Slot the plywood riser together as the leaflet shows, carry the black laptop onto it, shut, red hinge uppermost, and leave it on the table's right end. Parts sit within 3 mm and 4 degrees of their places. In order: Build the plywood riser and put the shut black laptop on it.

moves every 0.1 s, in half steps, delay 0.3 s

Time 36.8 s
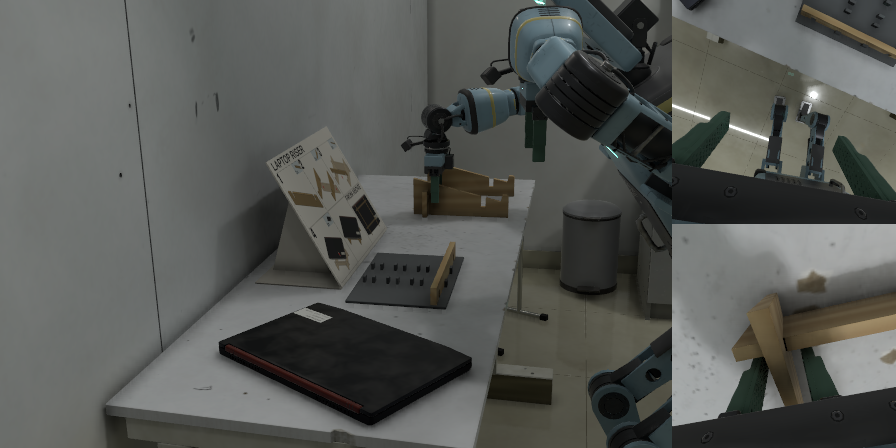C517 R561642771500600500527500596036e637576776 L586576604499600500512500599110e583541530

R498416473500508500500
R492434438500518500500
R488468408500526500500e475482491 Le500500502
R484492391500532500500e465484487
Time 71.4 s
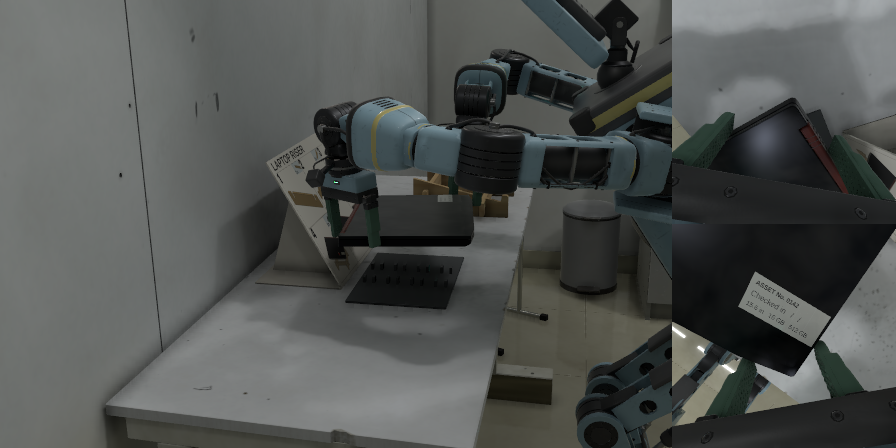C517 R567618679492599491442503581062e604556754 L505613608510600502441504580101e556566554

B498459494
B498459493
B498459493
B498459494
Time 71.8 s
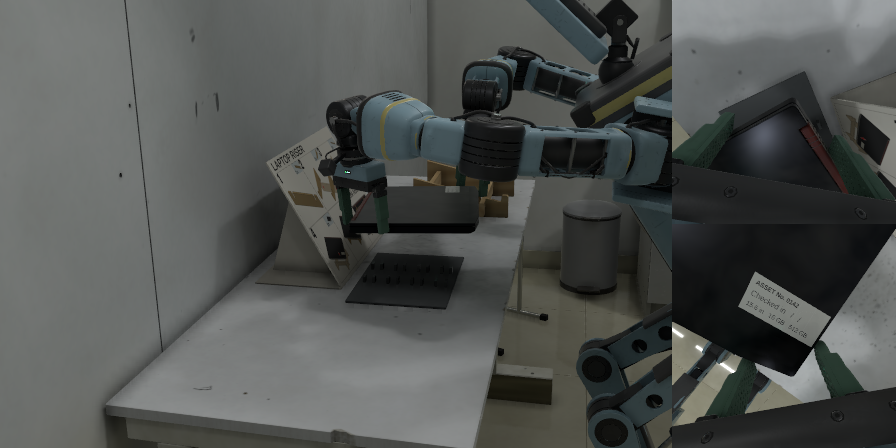C517 R574618697491599491444503583062e612556772 L511613628510600502442504582101e561566573

B498459494
B498460494
B498461494
B498461494
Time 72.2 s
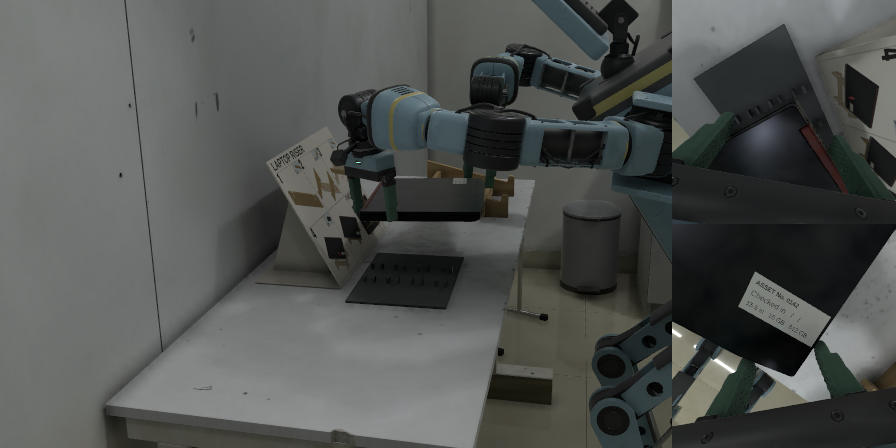C517 R581618716491599491445503584062e620556790 L517613647510600502444504583101e565566592

B498462494
B498462494
B498463494
B498463494
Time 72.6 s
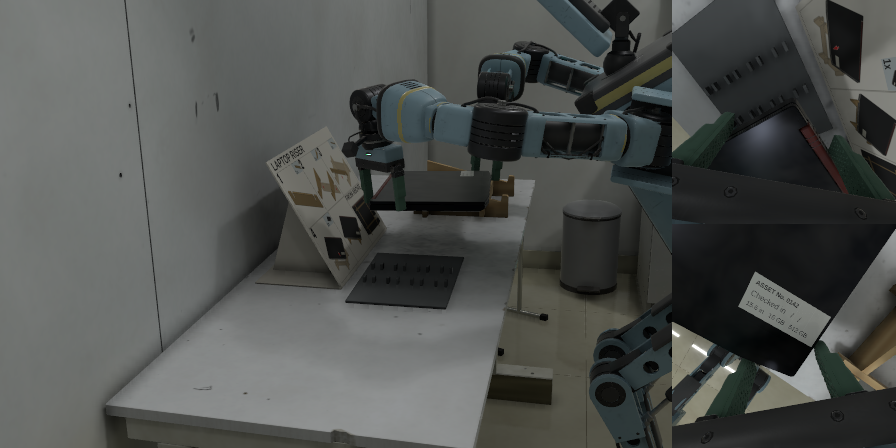C517 R588618733491599491447503585062e629556807 L522613666510600502445504584101e570566610

B498465495
B498466495
B498467495
B499468495
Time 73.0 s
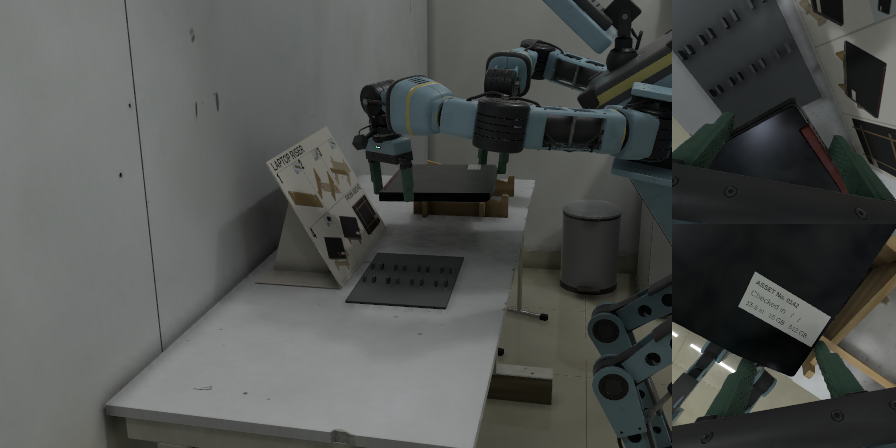C517 R595618750491599491448503586062e637556822 L528613684510600501447504585101e575566626

B499470495
B498471495
B498472496
B499473496
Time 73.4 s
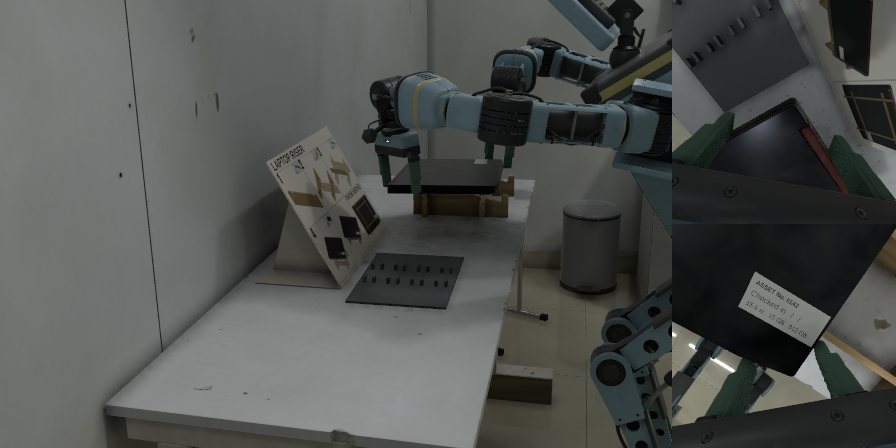C517 R602618764491599492450503586062e644556836 L534613699510600501448504585101e580566641

B499474496
B499476496
B499478497
B499479497
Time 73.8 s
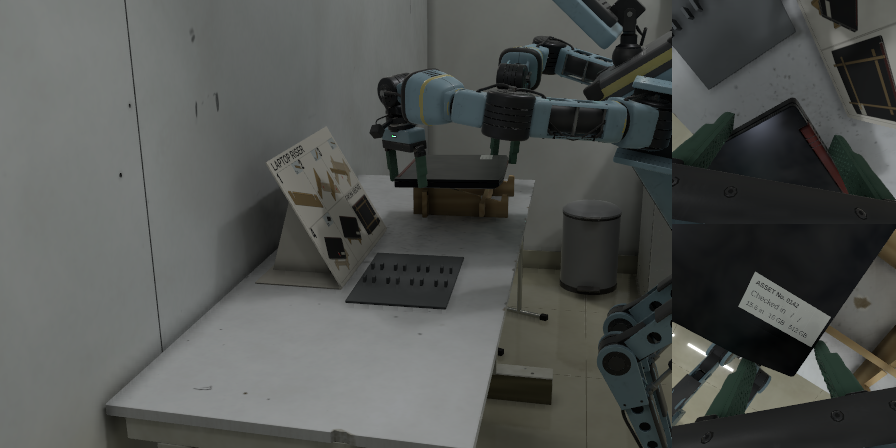C517 R607618776491599492451503587062e651556847 L538613712510600501449504586101e584566653

B499481497
B499482497
B499484497
B499486498
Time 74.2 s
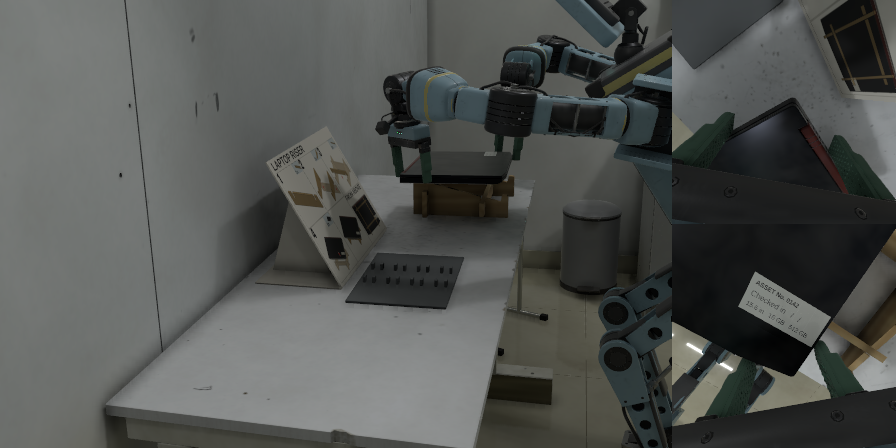C517 R612618785491599492451503587062e656556856 L542613721510600501450504587101e587566663

B500488498
B500489498
B500491498
B499492499
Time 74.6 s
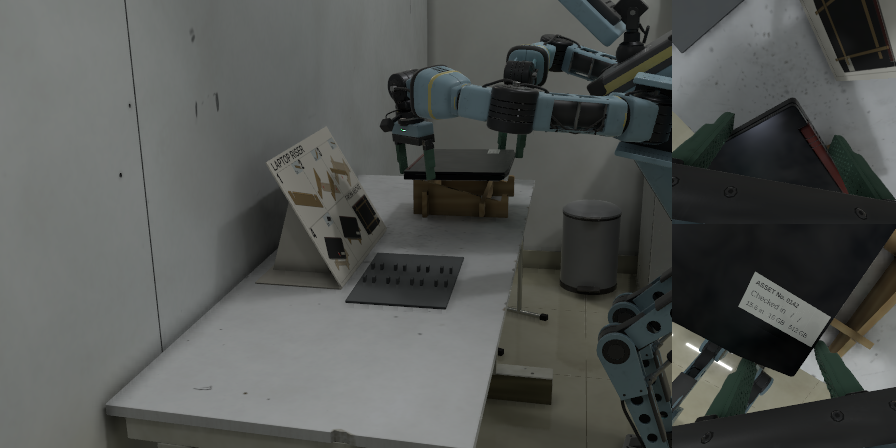C517 R615618791491599492452503588062e659556862 L545613728510600501451504587101e589566669

B499494500
B500496500
hold
hold
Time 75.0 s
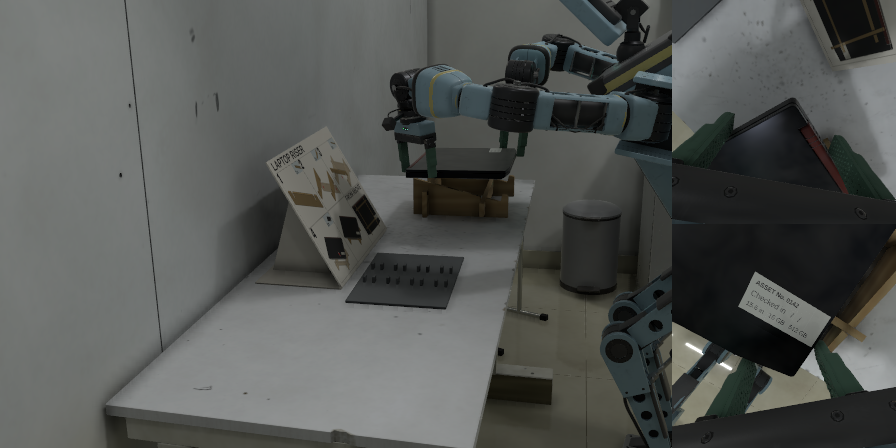C517 R617618795491599492452503588062e662556865 L546613732510600501451504587101e590566673

hold
hold
hold
hold
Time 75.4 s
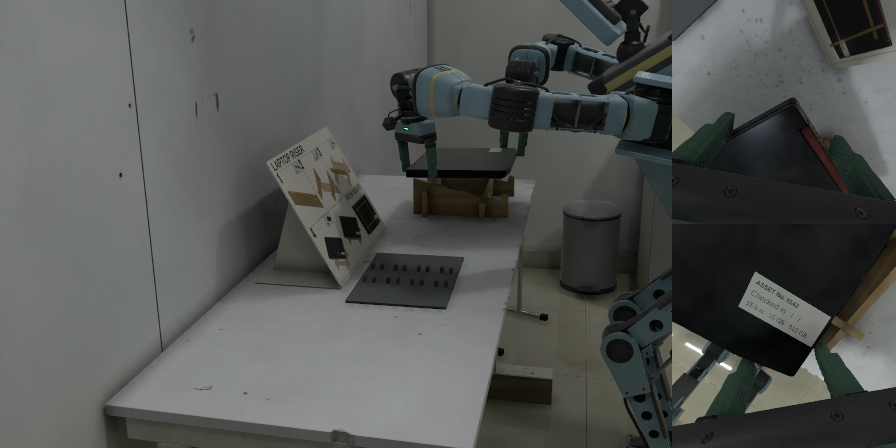C517 R616618795491599492452503588062e662556866 L546613732510600501451504587101e590566673

R483484490492498513500 L521488535509502495500
R484488502494498515500 L522488545510502497500
R485494520495498520500 L525488566512502500500
R487498537497498524500 L525488582516502504500
R487500549498498526500 L528488595515502506500
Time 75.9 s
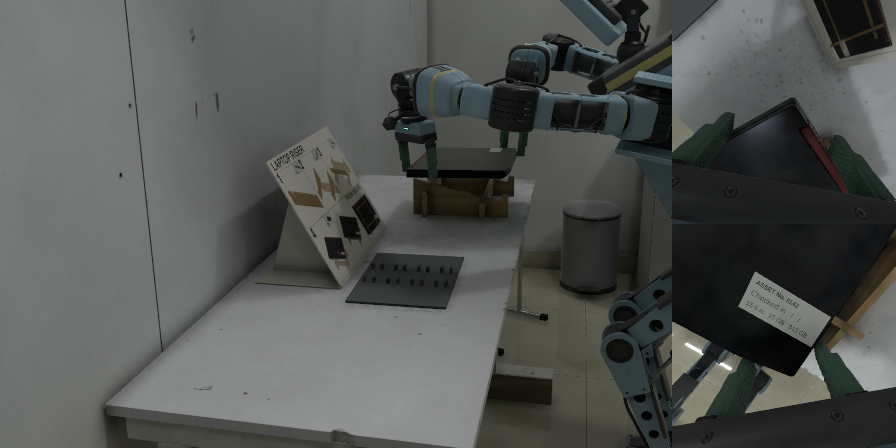C517 R617618796490599492453502588062e663557867 L546613733509600501451503587101e590566674

R489502555500498526500 L529488599517504506500
R488502557500496526500 L529490601517504508500
R486502557500496526500e555510540 L529490601517504508500e494494542
R487506551500496526500e554508536 L528494595517504508500e493496539
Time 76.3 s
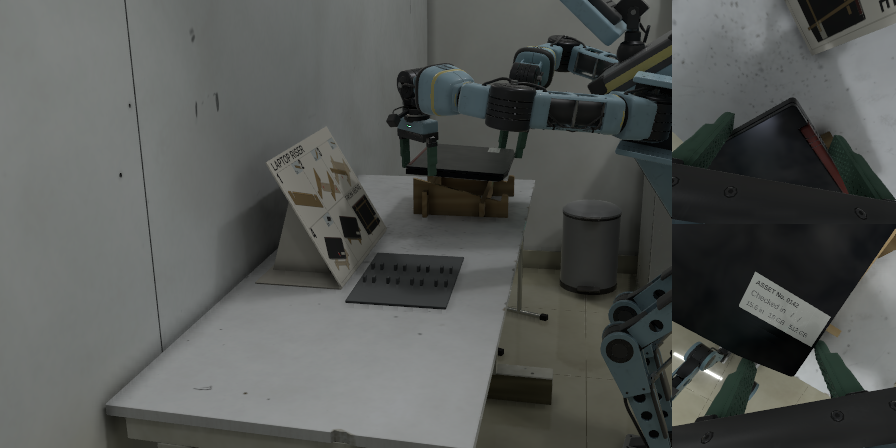C517 R617622808481598496453494588062e671559876 L547613746500600505451496587101e589567680

R486510541501496524500e544516530 L527500584515504506500e493502535
R483514522499496520500 L523512566514504502500e496510528
R481518506 L520520547e498512518
R479512491494494513500 L518520533
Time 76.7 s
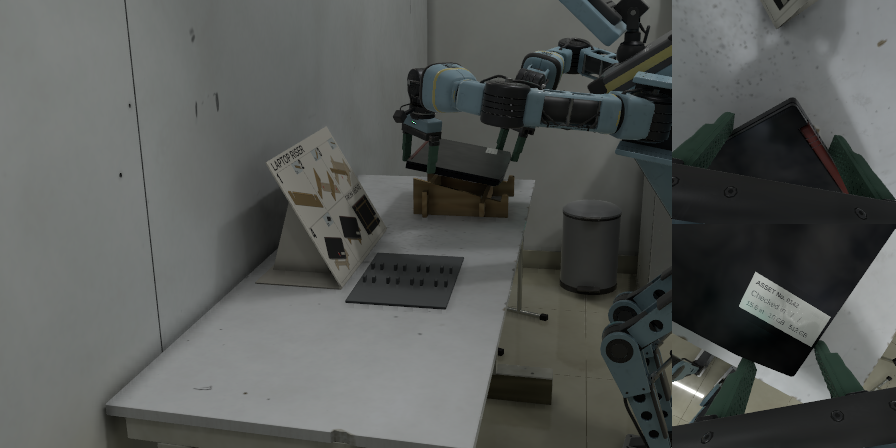C517 R618627823470596501455485588062e682562883 L548615761490599511453486587101e588567687

R480502485 L521512527
R482490483 L521500525
hold
R484480482 L523486525509504495500
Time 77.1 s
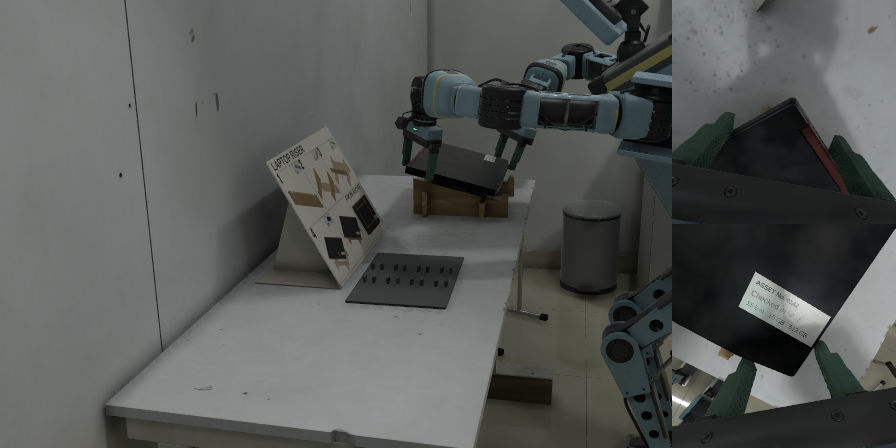C517 R617634828468595503456482588062e683566884 L547621766488598513454483587101e587569689

hold
L523488523
R484484482 L525492522
R487488480 L527496522
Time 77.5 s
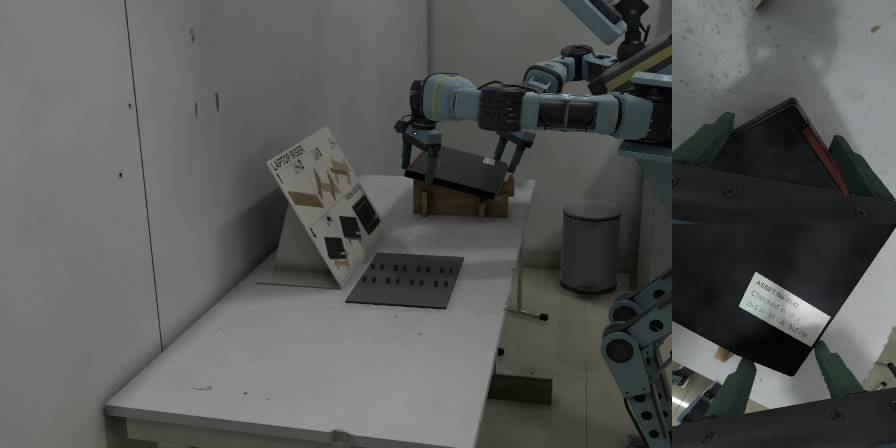C517 R617635828468595503456482588062e683566884 L547621766487598512454483587101e587569689

R489490478496494512500 L529500522511504495500
R491488479 L530500520
R489488478 L530498520
R487488480 L527496522
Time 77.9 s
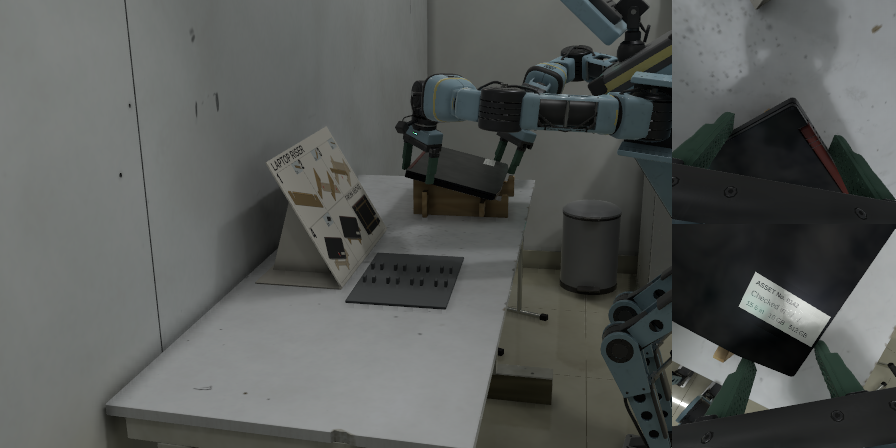C517 R617637828468595503456482588062e683567884 L548623766487598513454483587101e587570688

R484490482 L525496524
R484490482 L523498525
R484490482 L523498525
R484490482 L523498523
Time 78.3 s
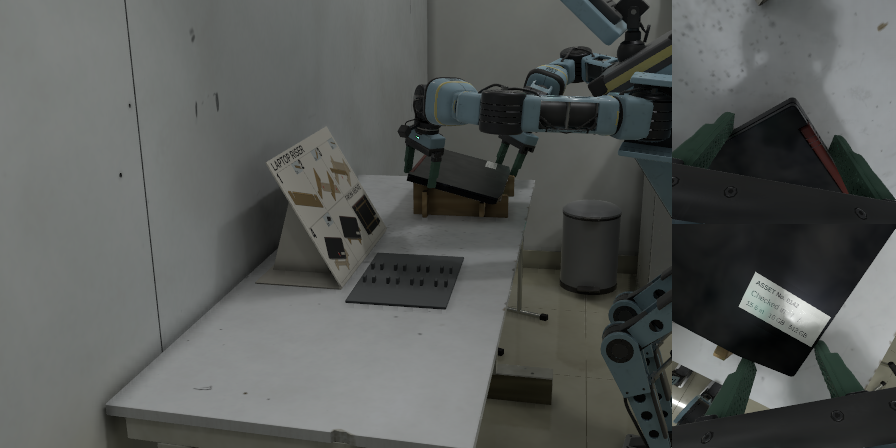C517 R618638827467594504456481588062e683568884 L549625765486598513454482587101e587571687

R484490482494494511500 L523498523
hold
hold
R488492486497496508500 L518500519507502495500
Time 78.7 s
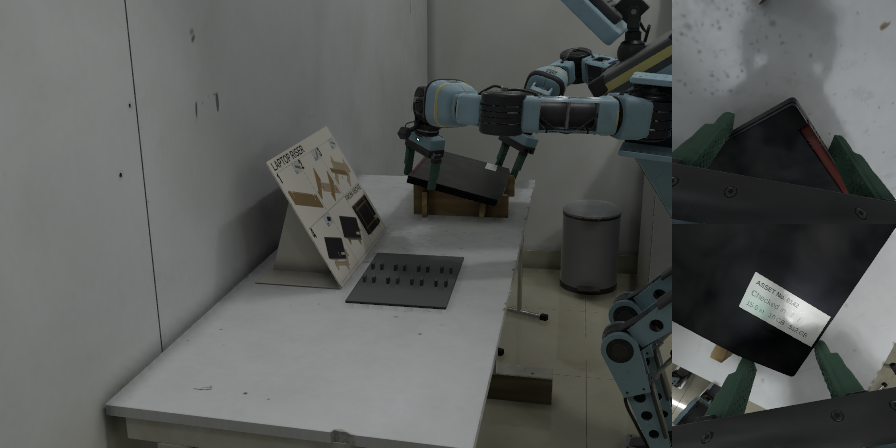C517 R618639827467594503456481588062e683569885 L549626765486598513454482587101e587572688

R493494491497498504500 L512498514505502497509
R498498498500498502500 L505498507502500498500
R503498505500500500522 L498498500500500498510
R513496510 L491492491
R516488514498500502532 L484480482
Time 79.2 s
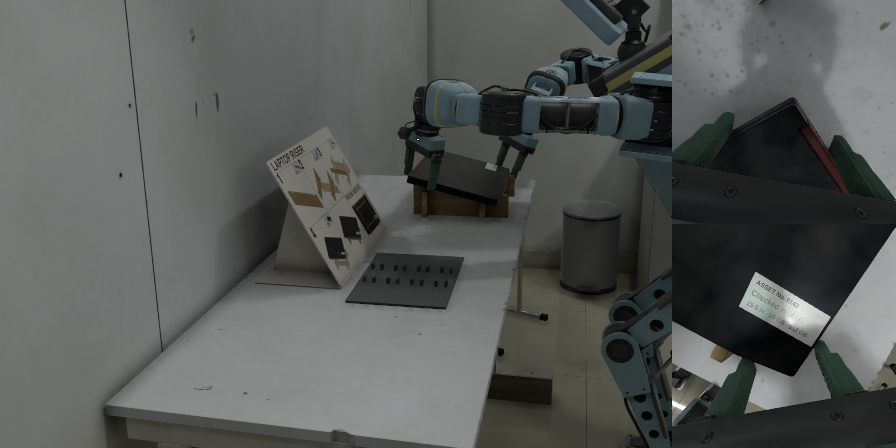C517 R618639827467594504456481588063e683569885 L549626765486598513454482587102e587572688

R513462510 L494456483
R505436505500500500514 L506436487e504464486
R502424500e510460497 L512424487
R500426500500500500505e511456495 L514428488
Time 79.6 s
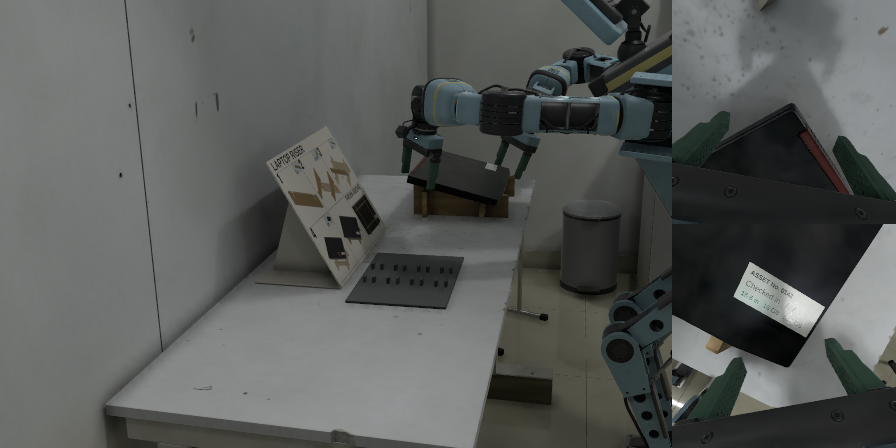C517 R621637830466594503456481588095e687568887 L547623763487598513454483587110e587570686

R498442500e508470497 L509442493
R500462500e506484499 L507464495
R500482502 L502484498
hold
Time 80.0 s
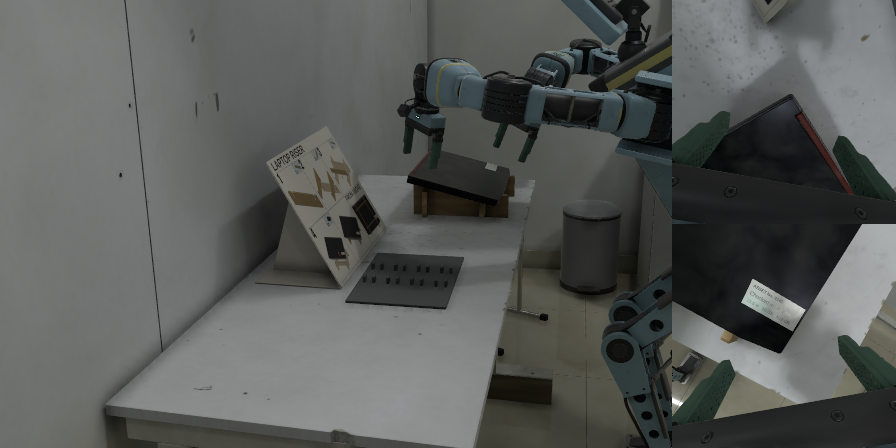C517 R621622830466594503456481588110e690560886 L550607760487598513454482587110e589562684

R500500500 L500498500
hold
hold
hold
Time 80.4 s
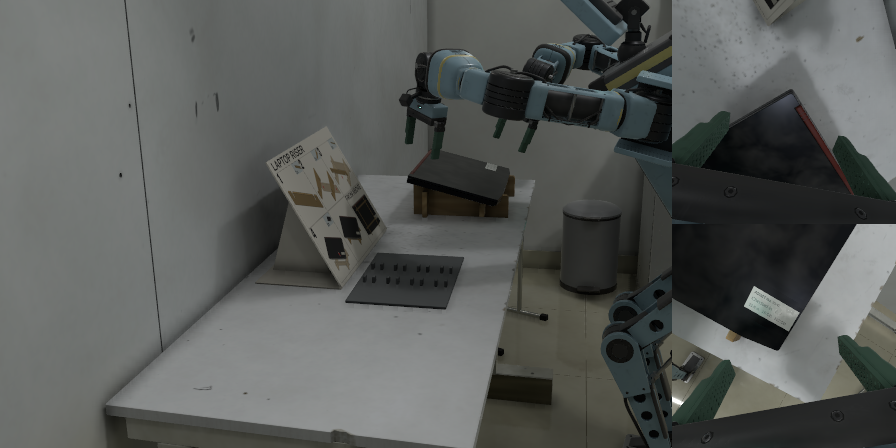C517 R621619830466594503456481588110e690559886 L550604760487598513454482587110e589561684

hold
hold
hold
hold
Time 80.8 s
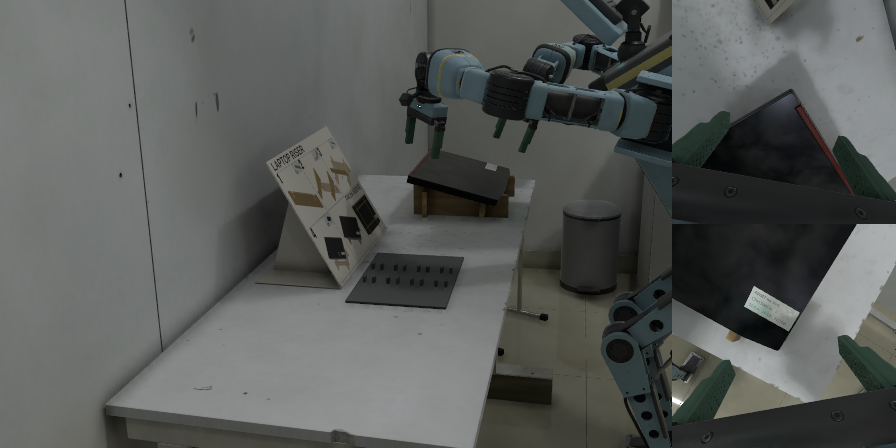C517 R621619830466594503456481588110e690559886 L550604760487598513454482587110e589561684

hold
hold
hold
hold
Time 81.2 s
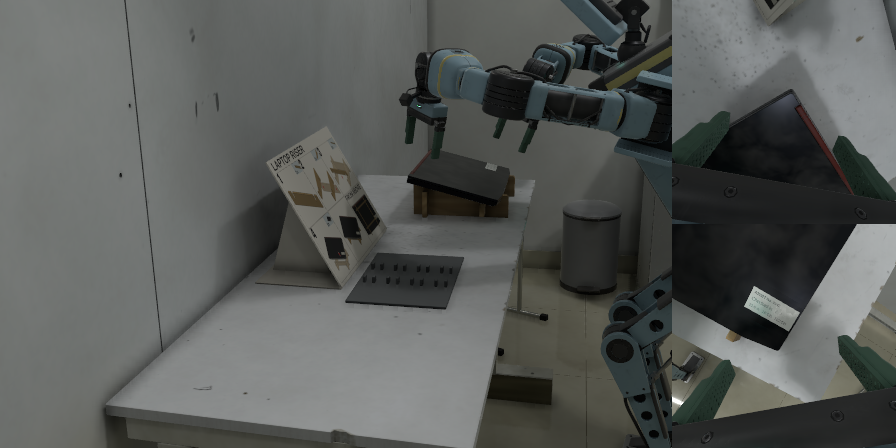C517 R621619830466594503456481588110e690559886 L550604760487598513454482587110e589561684

done
